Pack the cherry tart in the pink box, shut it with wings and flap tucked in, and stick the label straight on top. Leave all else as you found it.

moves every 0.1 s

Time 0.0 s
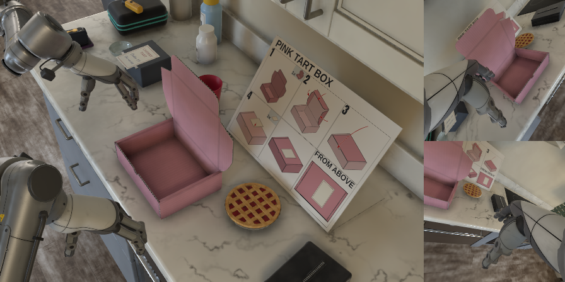C545 R454690372500600500598500518104t509490633i525612635m507613635r489613631e420670286 L438699475500600500402500481104t509510633i525388635m506387635r489387631e361673539

R499499500 L499499500
B501497504
B504490515
B507480530
B511470545
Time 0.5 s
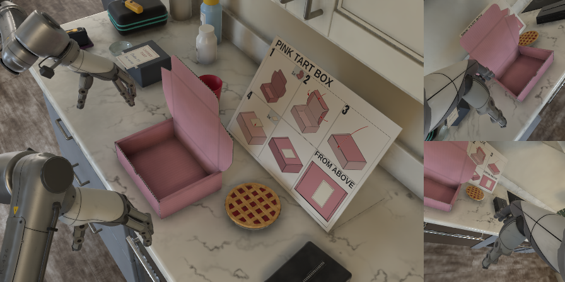C545 R458689376500600500597500524104t509490633i525612635m507613635r489613631e426670287 L436699478500600500403500476104t509510633i525388635m506387635r489387631e357673538

B515462557
B518456566
B519453572
B520452575
B520452574
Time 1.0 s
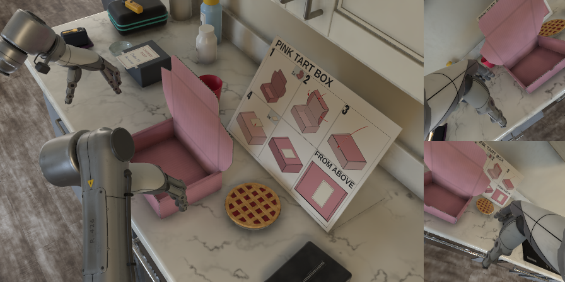C545 R472690393500600500588500548104t509490633i525612635m507613635r489613631e462670299 L426699486500600500412500452104t509510633i525388635m506387635r489387631e335673526

B518455568
B516461560
R498499499 L498499499 B513468549
B509477535
B504487520
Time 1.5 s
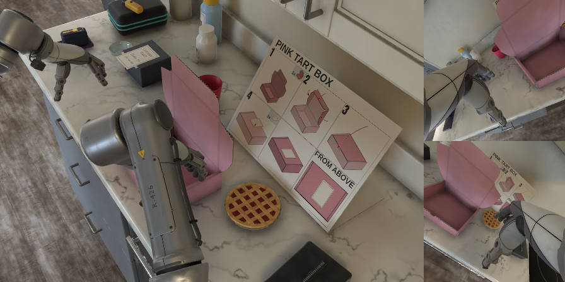C545 R480690407499600500578501562104t509490633i525612635m507613635r489613631e489670315 L418699491500600500422500438104t509510633i525388635m506387635r489387631e319673513

hold
hold
hold
hold
hold
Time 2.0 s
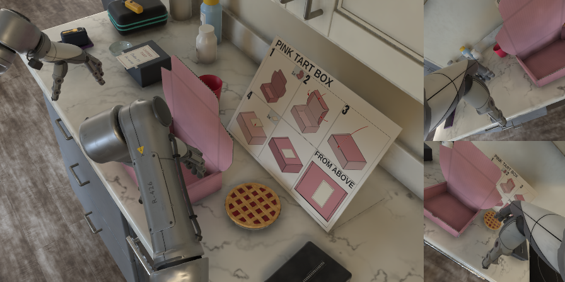C545 R480690408500600500578500563104t509490633i525612635m507613635r489613631e490670317 L417699491500600500422500437104t509510633i525388635m506387635r489387631e318673512

hold
hold
hold
hold
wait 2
R498500500501500501500
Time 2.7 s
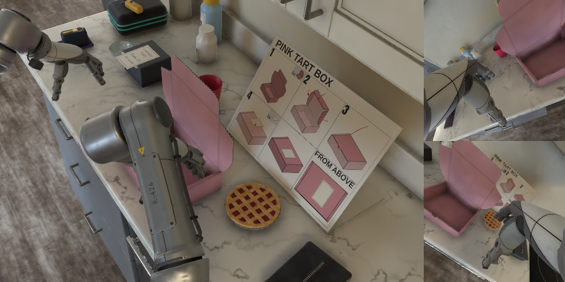C545 R480690408500600500578500563104t509490633i525612635m507613635r489613631e490670316 L417699491500600500422500437104t509510633i525388635m506387635r489387631e318673512

R495503503502501504500
R492507508504502509500e501509504
R488511513506504514500e501511503 Le500498500
R484514516508505519500e500515504
R480516520510507524500e500522505
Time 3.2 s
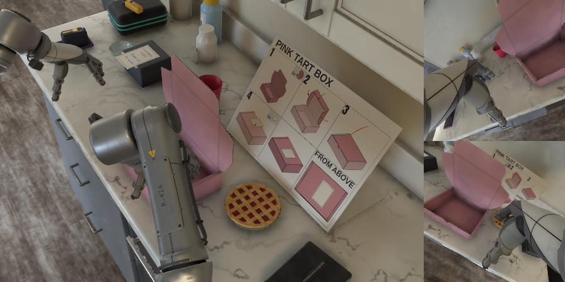C545 R474694414481598508580510559104t509490633i525612635m507613635r489613631e491674318 L417699491500600500422500437104t509510633i525388635m506387635r489387631e318672512

R476512523512509529500e500523502
R471506520512512534500e499518499
R467496515511512537500e499510493
R465484509509512538500e499502490
R466473504508514540500e499498485
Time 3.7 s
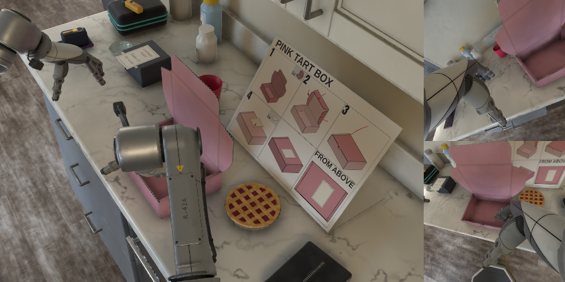C545 R457694424434568533573547549104t509490633i525612635m506613635r489613631e490680316 L417699491500600500422500437104t509510633i525388635m506387635r489387631e318672512

R470464503506516543500e498495484
R476457503504518547500e498492483 Le503505500
R486451504502521552500e498491482
R499450506499523557500e497496480
R514446507497525560500e497493480
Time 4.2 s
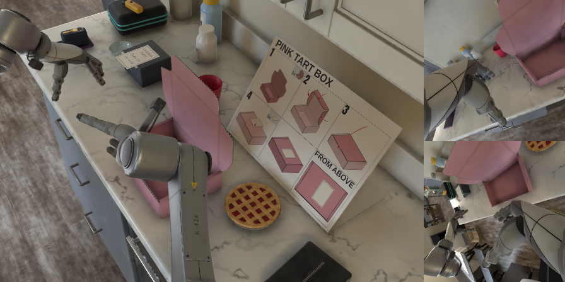C545 R447669428422498563525591533104t509490633i525612635m506613635r489613631e489676307 L417699491500600500422500437104t509510633i525388635m506387635r489387631e318673512

R530450507494527563500e496493479
R546456507492530566500e495493479 Le501501500
R562467506490531568500e495492478
R575480502490532571500e494493478
R583495496490533572500e493492478
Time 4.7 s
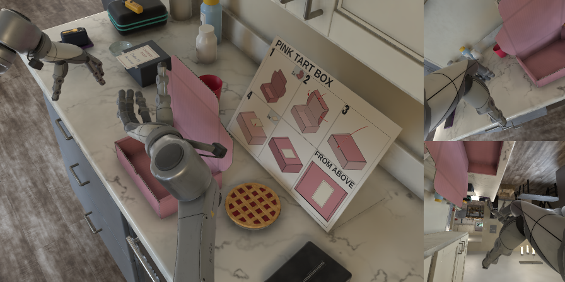C545 R477647433500459591435569531104t509490633i525612635m506613635r489613631e486670296 L417698491500600500422500437104t509510633i525388635m506387635r489387631e318672512

R582512491490533573500e493493483
R573523489491531572500e495494487
R554526493494527571500
R529523503496522568500
R506521512496518565500e506502517
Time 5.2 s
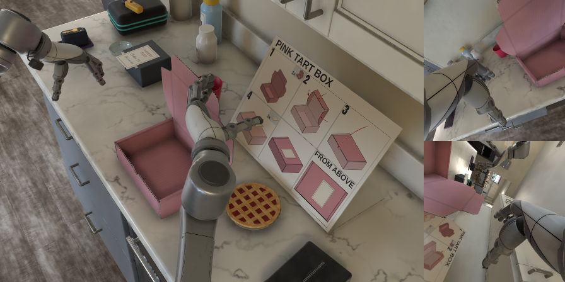C545 R512660430562522576429474566104t509490633i525612635m506613635r489613631e485667291 L417699491500600500422500437104t509510633i525388635m506387635r489387631e318673512

R496523512494518561500e507503519
R500526498490521553500e504500512
R510523480487525543500
R513523468486527534500
R510519464486526529500e497489495
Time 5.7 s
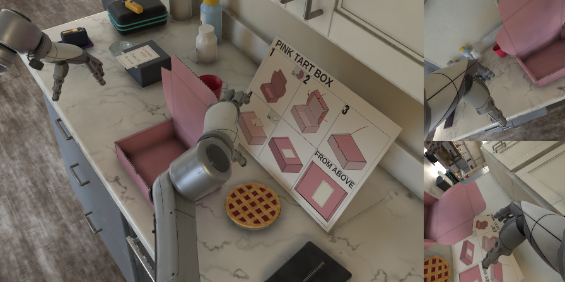C545 R514675425540580545499451587104t509490633i525612635m506613635r489613631e485664294 L417699491500600500422500437104t509510633i525388635m506387635r489387631e318673512

R504519464486524526500e498493497
R500516464486523523500e498492498
R496514465486521520500e498491498
R493512467487518517500e498492498
R492509471489515515500e499494500
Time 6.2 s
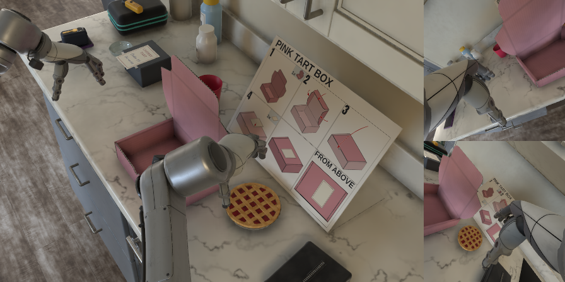C545 R514686406514598514548481586104t509490633i525612635m506613635r489613631e484660291 L417699491500600500422500437104t509510633i525388635m506387635r489387631e318673512

R492507474490513512500e499495500
R492504478491511510500e500496502
R493503483492508507500
R494501487494506505500
R496500492
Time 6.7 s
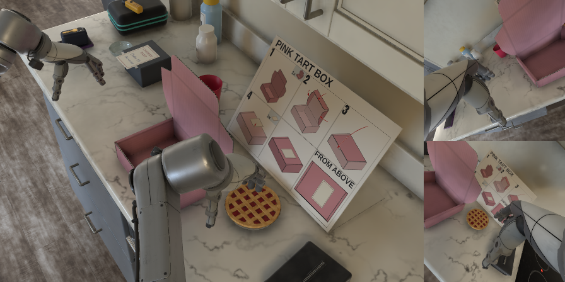C545 R510689395499600499565502576104t509490633i525612635m506613635r489613631e483658290 L417699491500600500422500437104t509510633i525388635m506387635r489387631e318673512

R498499496499502501500
hold
hold
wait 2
R498498499
hold
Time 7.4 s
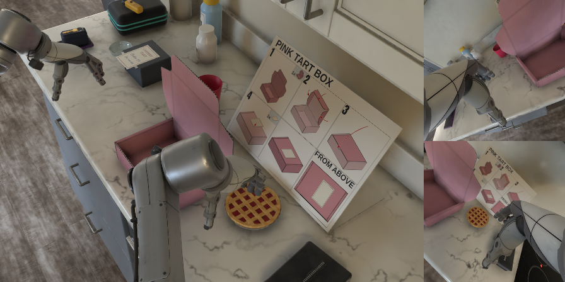C545 R509689395497600498566503575104t509490633i525612635m506613635r489613631e483658290 L417699491500600500422500437104t509510633i525388635m506387635r489387631e318673512

R498498499
hold
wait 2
Rt500498499i500504498m500501499
Rt499489496i500513494m500509496r500504498
Rt498479489i500522486m500516490r500514492
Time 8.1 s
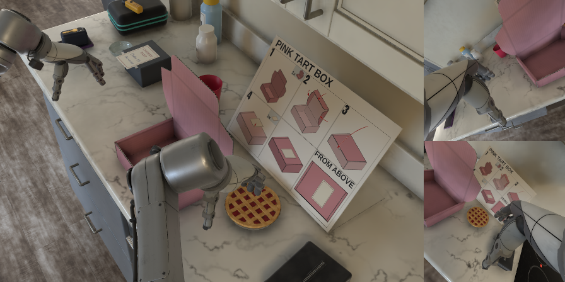C545 R509689394498600498566503575104t509489633i525615634m506614635r489613631e483657290 L417699491500600500422500437104t509510633i525388635m506387635r489387631e318673512

Rt498476485i500522483m500523483r500523484
Rt498483487i500516484m500521482r500522483
Rt499491492i500509490m500513488r500512489
Rr500506493
Rr500504495
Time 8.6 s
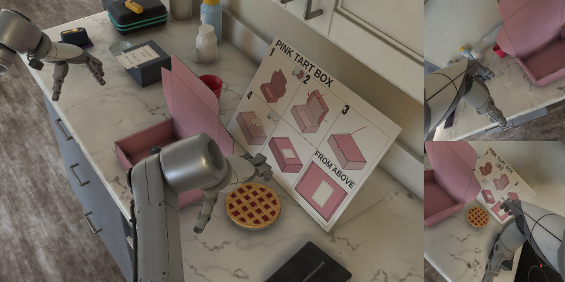C545 R509689394498600498566503575104t506461615i525642612m507642613r489640611e483657290 L417699491500600500422500437104t509510633i525388635m506387635r489387631e318673512

Rr500503497
R500501502 L500499500500501500500
R501504505 L501499502500503500500
R503508509 L503498505500506500500
R504511514 L504498507500509500500
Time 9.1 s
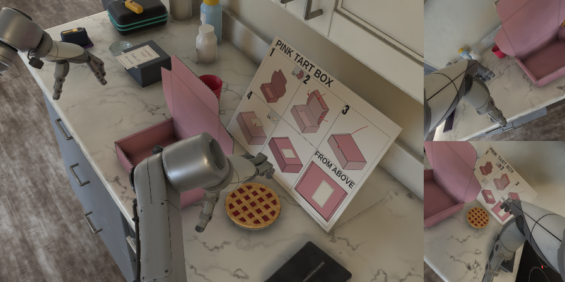C545 R510690396497600498566503575104t506461615i525642612m507642613r488643608e484659292 L418698492500600500420500441104t509510633i525388635m506387635r489387631e318673512

R507515520t500499499 L507497509500512499500
R509519524 L508496512500515499500
R510521526 L509496513500516500500
R510523527500499499500 L510496514500517500500
R510523528 L510496513500517499500
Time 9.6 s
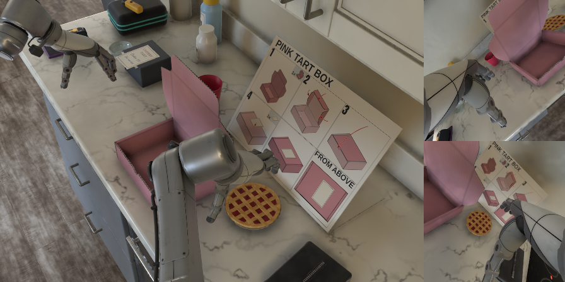C545 R515701409497600497566504575104t506461615i525642612m507642613r488643608e488666304 L423697498499600500407499464104t509510633i525388635m506387635r489387631e317673512

R510523528 L510496513500517499500
R510523527 L510496514500517499500
R510524526 L511496514500518499500
R509526523 L511496513500518499500
R508528520 L510496512500517500500
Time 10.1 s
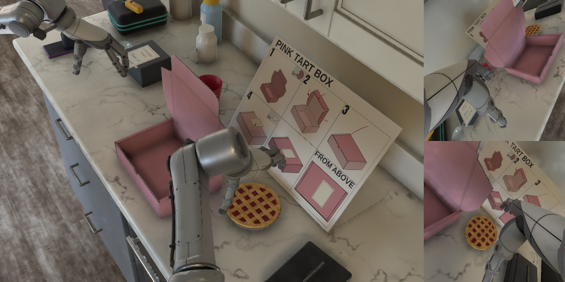C545 R521714423497600497565504576104t506461615i525642612m507642613r488643608e491674318 L429695506500600500400500496104t509510633i525388635m506387635r489387631e320674512

R507530517 L510495512501516500500
R506531514e500516517 L510495512501516499500
R504528510 L508496510500514499500
R503523507 L506497508500512500500
R501517504 L504497506500508500500
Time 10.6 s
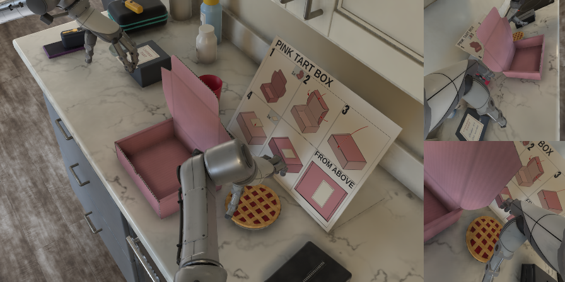C545 R524729430497600497565504576104t506461615i525642612m507642613r488643608e491682325 L434694512500600500403500523104t509510633i525388635m506387635r489387631e328674511

R501510503 L503498503500505500500
R500505501 L501499501501503500500
hold
L499499499500500500500
hold
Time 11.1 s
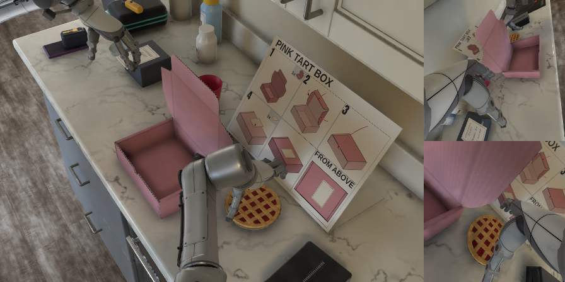C545 R524732431498600497565503576104t506461615i525642612m507642613r488643608e490684325 L435694513500600500404500528104t509510633i525388635m506387635r489387631e330674511

Ri500499501m500499501r500499501
R500505499t500503502i500495505m500495505r500496504
R500513498m500495505r500495505
R498518497t500504503i500495505m500495505r500495505
R497518496t501505504i500495505m500495505r500495505
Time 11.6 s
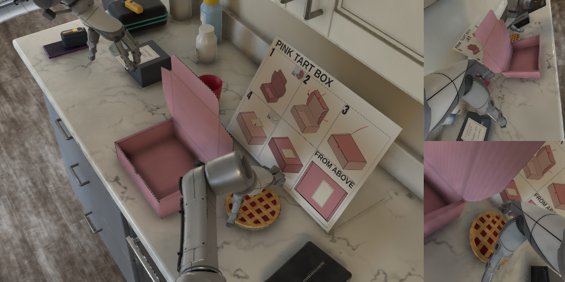C545 R524737431498600497565503576104t506464617i525636618m507637619r489637614e490687325 L435694513500600500404500528104t509510633i525388635m506387635r489387631e330674511

R496513495i500495504m500495504r500495504
R496508494t500503504i500494505m500494505r500495504
R496503496t500502504i500494505m500499501r500495504
R497501497t500505504i500497502m500500499r500496504
R498499497t501506503i500501499r500496504
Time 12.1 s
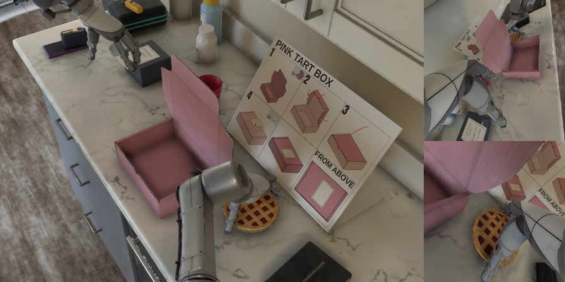C545 R523741429498600497565503576104t506470624i525629624m507632622r489630620e490689323 L435694513500600500404500528104t509510633i525388635m506387635r489387631e330674511

R498499497t501506502m500501499r500495504
Rr500494504
R498499498t500501501r500499500
R498499497t499500501i500497501m500499500
R497499497t498508504i500492504m500496501r500499500
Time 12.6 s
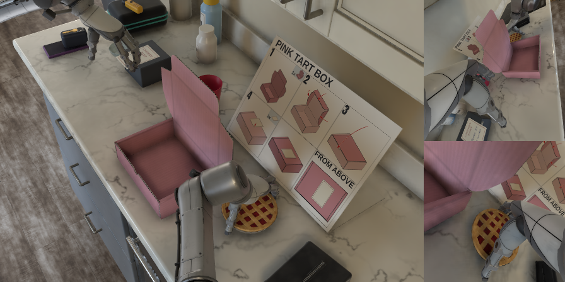C545 R522741428498600497565503576104t507475627i525630623m507632621r488627623e490689322 L435694513500600500404500528104t509510633i525388635m506387635r489387631e330674511

Rt498519507i499486506m500493502r500496502
R498499498t498524508i499485506m500493503r500495502
R498499497t497521507i499485506m500494503r500495502
R498500497t498523506
R498500497t497523506
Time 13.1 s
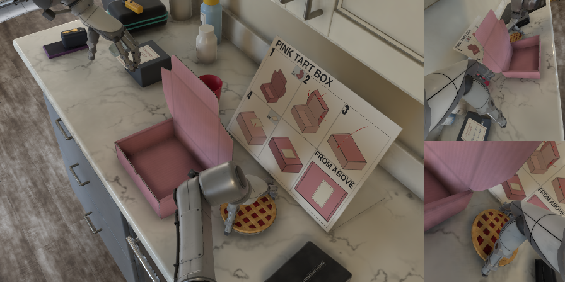C545 R522741428498600497565504576104t507480629i525626625m506627624r488625624e490689321 L435694513500600500404500528104t509510633i525388635m506387635r489387631e330674511

R498500497t497523506m500497501
Rt497522506r501495502
R498500498t497523506i499485506m500496502
Rt497523506
Rt497524506m500496501
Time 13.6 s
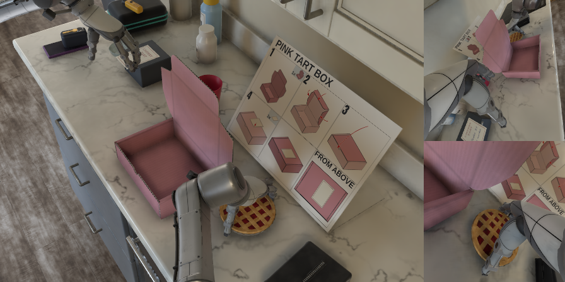C545 R521741427498600497565503576104t508480629i525627625m507626625r488625624e490689320 L435694513500600500404500528104t509510633i525388635m506387635r489387631e330674511

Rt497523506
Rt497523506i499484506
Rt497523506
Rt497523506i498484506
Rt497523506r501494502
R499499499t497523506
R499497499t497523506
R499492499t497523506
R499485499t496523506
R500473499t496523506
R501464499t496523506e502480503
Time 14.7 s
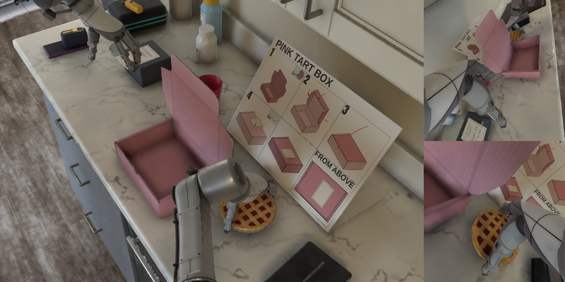C545 R521737427498600497565503576104t508480629i525627625m506626625r489625624e490687320 L435694513500600500404500528104t509510633i525388635m506387635r489387631e330674511

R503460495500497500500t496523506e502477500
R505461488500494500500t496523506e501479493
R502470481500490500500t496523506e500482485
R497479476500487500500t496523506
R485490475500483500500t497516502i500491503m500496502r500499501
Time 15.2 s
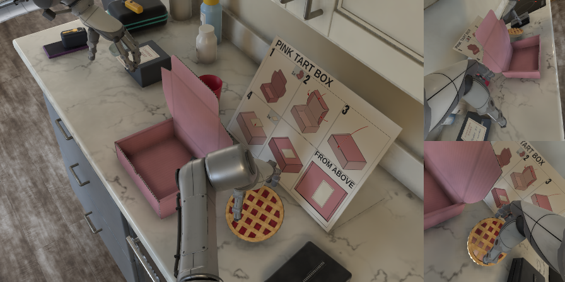C545 R523720422499600497557503582104t510497634i524614630m506623625r489620625e490676313 L435694513500600500404500528104t509510633i525388635m506387635r489387631e330674511

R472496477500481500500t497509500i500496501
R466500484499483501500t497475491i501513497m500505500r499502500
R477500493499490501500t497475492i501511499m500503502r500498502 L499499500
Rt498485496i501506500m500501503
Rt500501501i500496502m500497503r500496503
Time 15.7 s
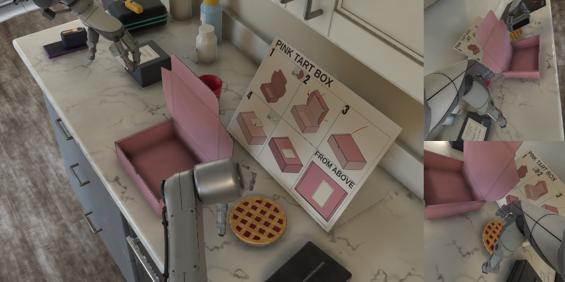C545 R511718414500600496535503594104t508483629i525621630m507624629r489619627e489674304 L435694513500600500404500528104t509510633i525388635m506387635r489387631e330674511

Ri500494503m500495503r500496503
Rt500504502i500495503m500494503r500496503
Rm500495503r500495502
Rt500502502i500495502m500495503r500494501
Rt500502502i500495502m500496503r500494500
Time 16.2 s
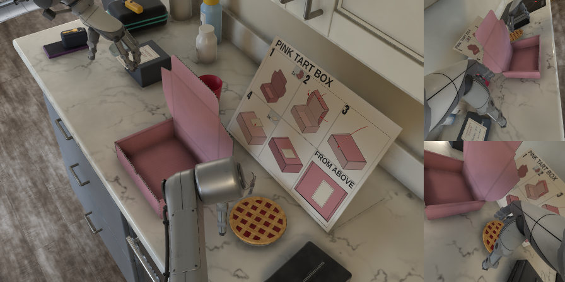C545 R512718414499600496535504594104t508488632i525613634m506616633r489612631e489674304 L435694513500600500404500528104t509510633i525388635m506387635r489387631e330674511

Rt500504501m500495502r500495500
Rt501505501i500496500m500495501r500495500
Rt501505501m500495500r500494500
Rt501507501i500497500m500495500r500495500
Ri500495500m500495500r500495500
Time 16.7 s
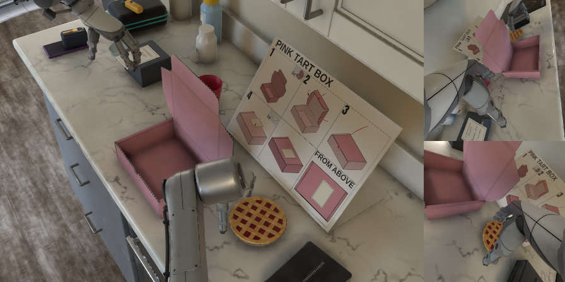C545 R512719414499600496535504594096t510495634i525607635m506608635r489603631e489674304 L435694513500600500404500528104t509510633i525388635m506387635r489387631e330674511

R502500500t499495499i500505499m500503500r500509500
R508501502500502500500t499489498i500510498m500509499r500514499
R517503506500504500500t498488496i500513496m500512497r500516497
R525505509501505500500t499488495i500511495m500511495r500511495
R527510510501505500500t499489494i500511493m500510493r500508495
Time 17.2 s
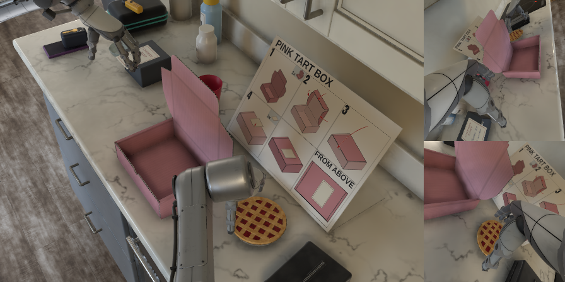C545 R518720416498600497539504592104t508484630i525618632m506619632r489619628e489676308 L435694513500600500404500528104t509510633i525388635m506387635r489387631e330674511

R524515508500505500500t499488495i500511493m500510493r500507495
R517519505500504499500t499489494i500511491m500510492r500512491
R509521503t499489492i500511491m500510492r500513490
R504519501t499490490i500511490m500509491r500513489
R502514500t499492493i500510491m500509491r500507493
